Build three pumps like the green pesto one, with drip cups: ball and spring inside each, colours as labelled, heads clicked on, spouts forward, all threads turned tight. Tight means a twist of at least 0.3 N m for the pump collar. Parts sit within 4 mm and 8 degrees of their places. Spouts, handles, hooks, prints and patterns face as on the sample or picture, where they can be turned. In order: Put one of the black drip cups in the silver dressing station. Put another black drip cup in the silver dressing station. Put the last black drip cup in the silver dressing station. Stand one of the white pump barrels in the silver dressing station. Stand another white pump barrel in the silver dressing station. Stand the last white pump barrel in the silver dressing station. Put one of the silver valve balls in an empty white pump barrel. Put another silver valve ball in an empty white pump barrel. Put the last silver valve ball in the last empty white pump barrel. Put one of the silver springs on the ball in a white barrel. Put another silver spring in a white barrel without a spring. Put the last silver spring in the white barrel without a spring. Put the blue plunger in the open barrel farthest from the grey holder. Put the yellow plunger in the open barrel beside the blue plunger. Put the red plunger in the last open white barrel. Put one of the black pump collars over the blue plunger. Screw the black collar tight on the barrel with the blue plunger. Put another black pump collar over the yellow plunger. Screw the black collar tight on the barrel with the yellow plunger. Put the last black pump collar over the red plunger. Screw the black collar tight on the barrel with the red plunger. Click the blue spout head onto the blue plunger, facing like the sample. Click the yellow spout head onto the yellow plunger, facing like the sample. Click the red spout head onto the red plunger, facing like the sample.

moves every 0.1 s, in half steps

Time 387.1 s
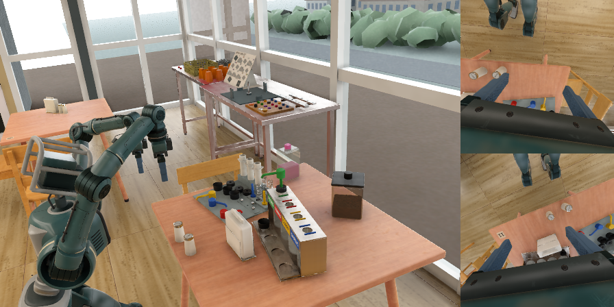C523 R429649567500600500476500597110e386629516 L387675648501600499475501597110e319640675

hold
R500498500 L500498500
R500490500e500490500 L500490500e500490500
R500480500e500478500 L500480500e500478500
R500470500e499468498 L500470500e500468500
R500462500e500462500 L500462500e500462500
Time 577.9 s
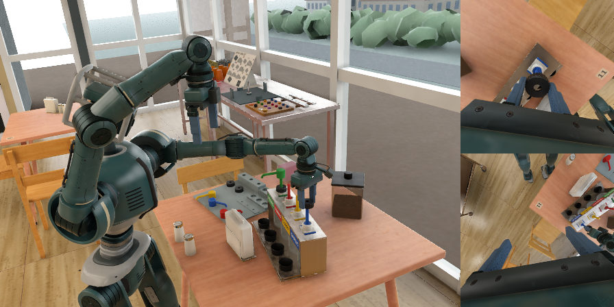C523 R477590493499600500531500595110e414570472 L552684555500600500423500437044e494641600

L500534500
L500526500
L500518500
L500514500
L500514500
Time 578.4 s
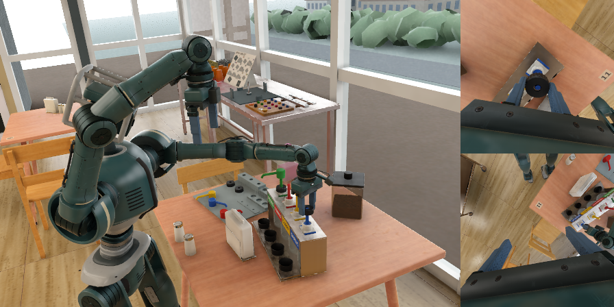C523 R477590493499600500531500595110e414570472 L552690555499600500423499436044e494645600

hold
hold
L500500500
hold
L500504500
L499520498
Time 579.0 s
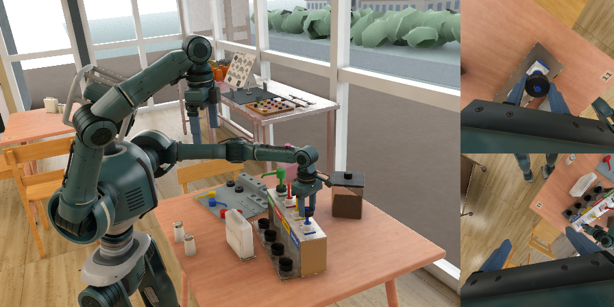C523 R477590493499600500531500595110e414570472 L552692555499600500423499436044e494645600

L499536498
L500542500e499514502
L500538500e499510502
L501530502
L500522500
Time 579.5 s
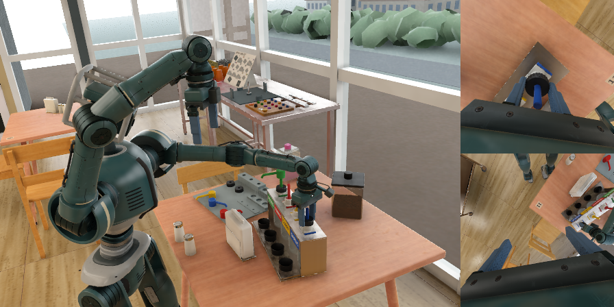C523 R477590493499600500531500595110e414570472 L552701555499600500423499436044e493649601

L500516500
L500510500
L500506500
hold
hold
hold
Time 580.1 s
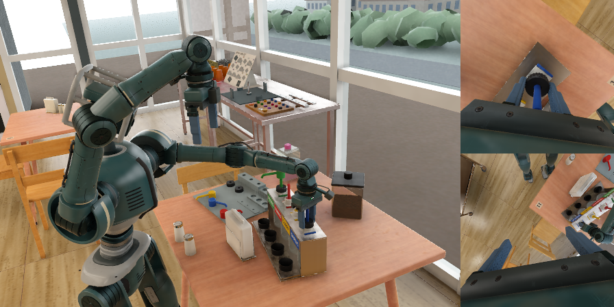C523 R477590493499600500531500595110e414570472 L552703555499600500423500436044e493650600

L500502500500544500500
L500502500500588500500
L500502500498608501500
L500502500498608501500
L500502500501608502500e501494498
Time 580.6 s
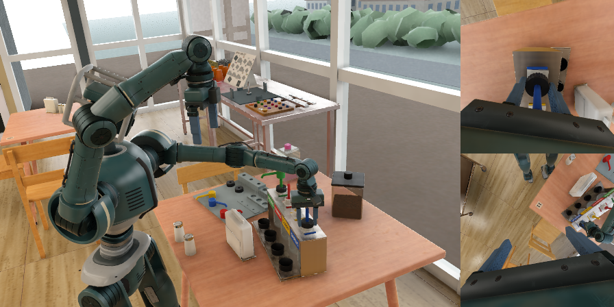C523 R477590493499600500531500595110e414570472 L553703555500600500401500511044e493650601

L500502500501610502500
L498502501501610502500
L498502501498610501500
L498502501498610501500e503492503
L498502501501608502500
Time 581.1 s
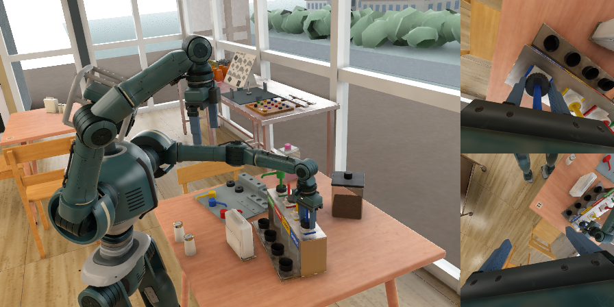C523 R477590493499600500531500595110e414570472 L553703555500600499455501589044e493649601

L498502501501608502500
L498502501501610502500
L498502501501610502500
L499502502501608502500
L499502502500608500500e502492501
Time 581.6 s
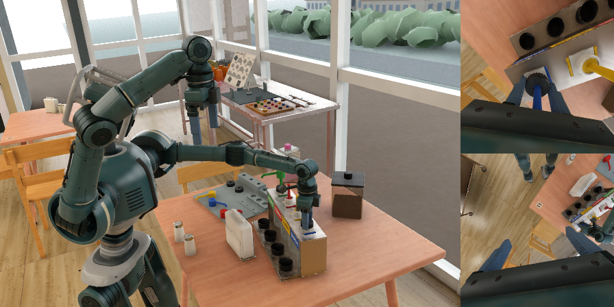C523 R477590493499600500531500595110e414570472 L553704555500600499550501587044e493648601

L499502502500610500500
L499502502502610499500
L499502502502608501500
L499502502501608502500
L499502502501608502500
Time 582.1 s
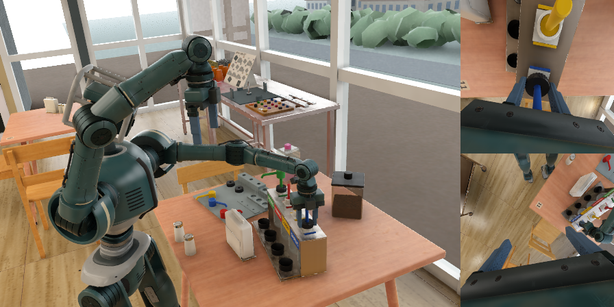C523 R477590493499600500531500595110e414570472 L552704555499600500600501506044e494648601

L501502502500610500500e499496502
L501502502500610500500
L501502504500608500500
L501502502500608500500
L501502502500610500500e501496502
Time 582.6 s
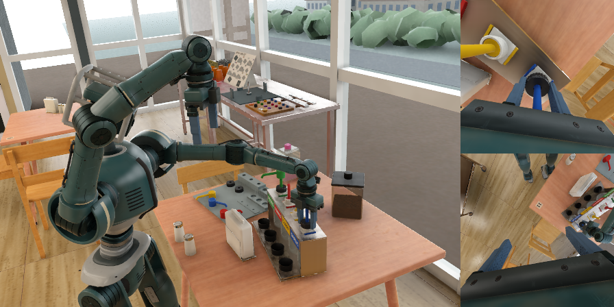C523 R477590493499600500531500595110e414570472 L552704555500600500560500420044e494647601

L501502502500610500500
L501502502500608500500
L501502502501608502500
L501502502501610502500e499496498
L500502500500602500511
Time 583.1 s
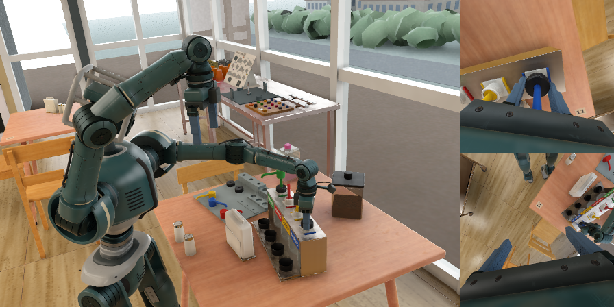C523 R477590493499600500531500595110e414570472 L552704555500600500466500406044e494646601

L500502500500566500500
hold
hold
L500498500500492500500
L500498500500456500500
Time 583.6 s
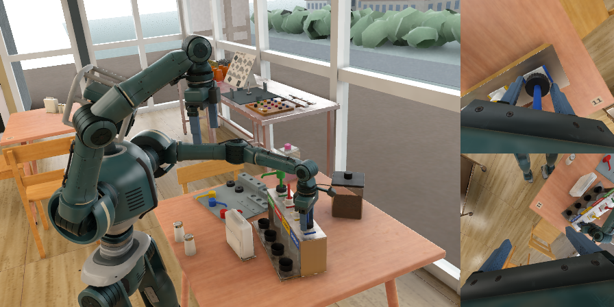C523 R477590493499600500531500595110e414570472 L552704555500600500453500412055e494646601

L500500500500416500500
L500502500500396500500e500500500
L500500500500392500500
L502498499500390500500
L500500500502390499500e498500501
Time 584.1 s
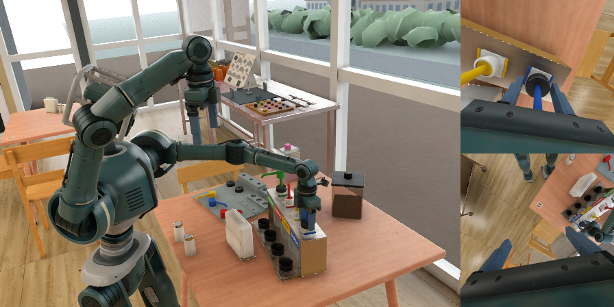C523 R477590493499600500531500595110e414570472 L552704555499600500544500410055e494647601

L500500500502392499500
L500500500500392500500
L500502500500392500500
L500500500502392499500e501498498
L499500498502392499500
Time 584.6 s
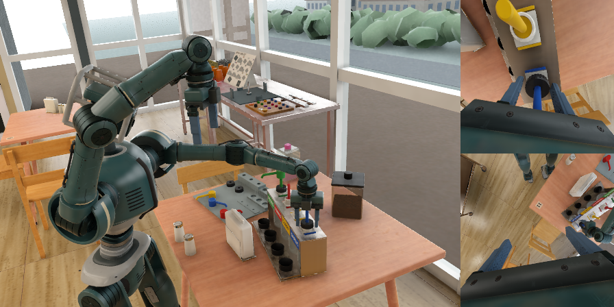C523 R477590493499600500531500595110e414570472 L552704555499600500599501487055e494647601

L500498500500390500500
L500500500500390500500
L500500500502392499500e498498501
L500500500502392499500
L500500500499392498500
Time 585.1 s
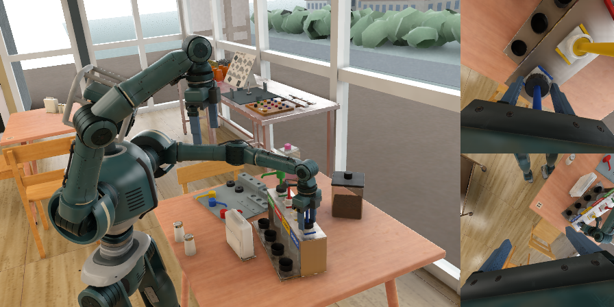C523 R477590493499600500531500595110e414570472 L552704555499600500565500576055e494648601

L500500500500392500500
L500500500500392500500
L500500500500390500500e502496499
L500500500500390500500
L500498500500390500500
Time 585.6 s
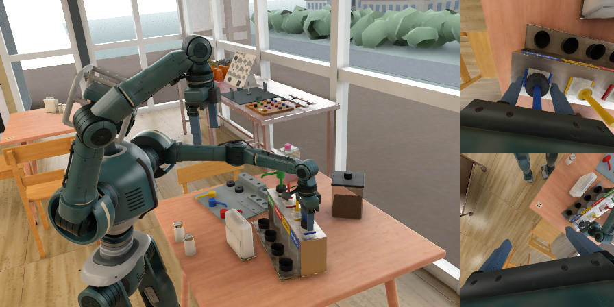C523 R477590493499600500531500595110e414570472 L552704555499600500472500596055e494648601

L500502500502392499500
L500502500502392499500
L500500500500392500500
L500500500500392500500e500500500
L500500500500392500500
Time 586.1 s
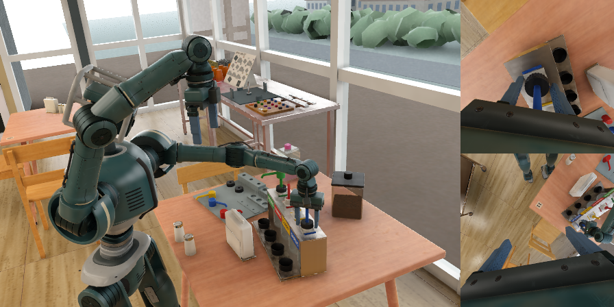C523 R477590493499600500531500595110e414570472 L552704555499600500405499530055e493650600

L500500500501390498500
L500500500501390498500
L500500500500392500500e500500500
L500500500500400500500
L500500500500434500500
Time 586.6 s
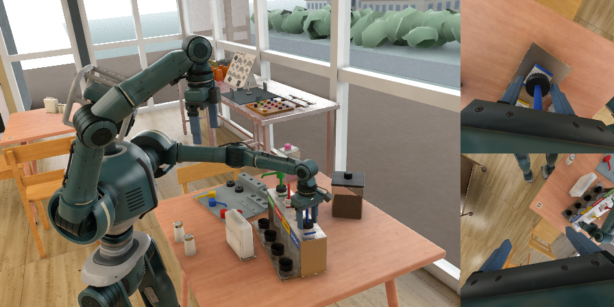C523 R477590493499600500531500595110e414570472 L552704555500600500419500441055e493650601

hold
L500500500
L500500500500500500487
hold
hold
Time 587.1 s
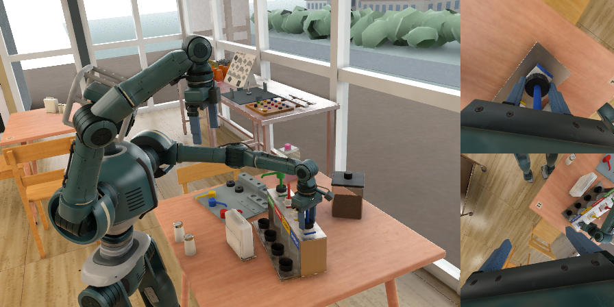C523 R477590493499600500531500595110e414570472 L552704555499600500422499437044e493651601

hold
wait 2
L500500500500544500500
L500500500500588500500
L500500500500608500500
L500500500500610500500e501492502
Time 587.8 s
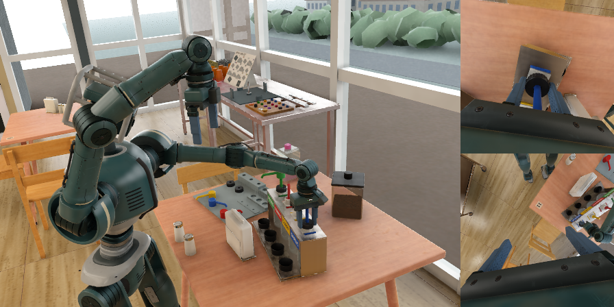C523 R477590493499600500531500595110e414570472 L552704555500600500402500482044e493651601

L500500500500610500500
L500500500498608501500
L500500500498608501500
L500500500500610500500
L500500500500610500500e502492499
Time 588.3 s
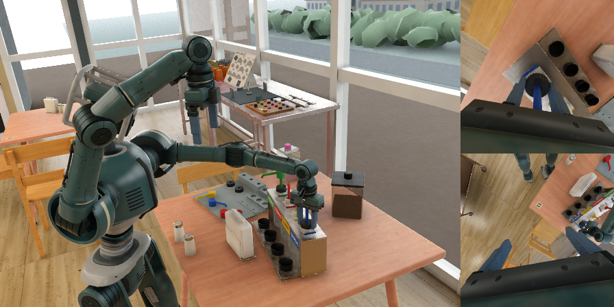C523 R477590493499600500531500595110e414570472 L552704555500600500431500573044e493650601

L500500500501610502500
L500500500501608502500
L498500501500608500500
L498500501500610500500
L499500502500610500500e501494504
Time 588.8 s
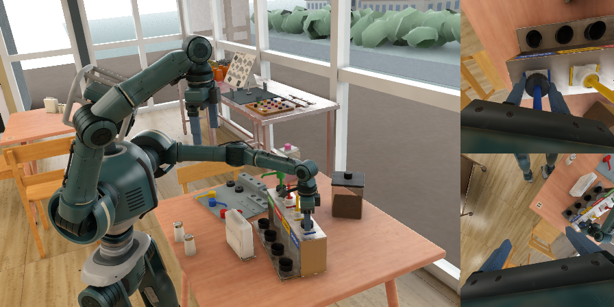C523 R477590493499600500531500595110e414570472 L552704555500600500523500597044e493649601

L499500502501608502500
L499500502501608502500
L500500500501610502500
L500500500500610500500
L499500502500608500500e501494504
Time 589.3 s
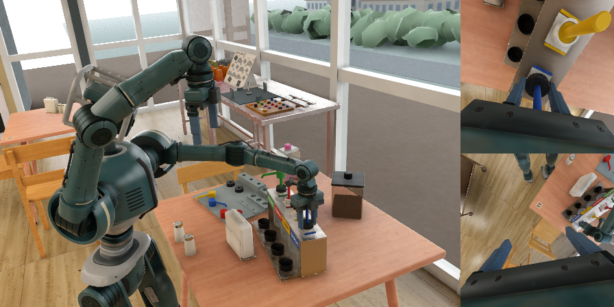C523 R477590493499600500531500595110e414570472 L552704555500600500594500534044e493648601

L499500502500608500500
L501500502501608502500
L501500502501610502500
L501500502500610500500e502494499
L500500500500610500500
